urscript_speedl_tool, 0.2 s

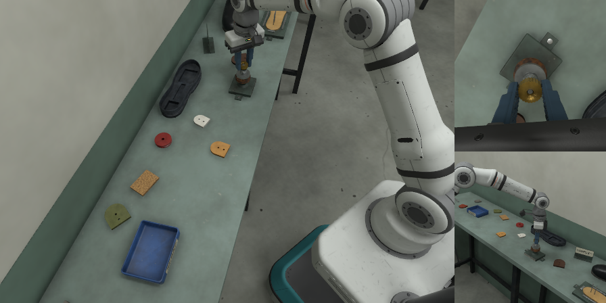R 46 635 782, 0 100 0, -90 0 -43, 28. Camera 736, -1 82 57, 100 1 0

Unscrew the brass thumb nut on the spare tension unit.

speedl(in_tool([0.000, 0.000, 0.000, 0.00, 0.00, 0.59]), a=5)
rq_move(156)
